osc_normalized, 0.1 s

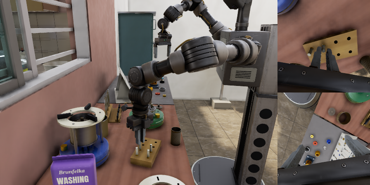R 500 -132 353, 0 0 -100, 62 78 0, 110. L 487 525 76, 0 0 -100, -56 -83 0, 14. Base. Camera 300 1251 542, 24 -92 -31, -97 -26 0

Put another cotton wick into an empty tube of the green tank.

[0.000, 0.000, 0.000, 0.000, 0.000, 0.000, -1.00, 0.002, -0.002, -0.013, 0.000, 0.000, 0.000, 0.74, 0.000, 0.000, 0.000]
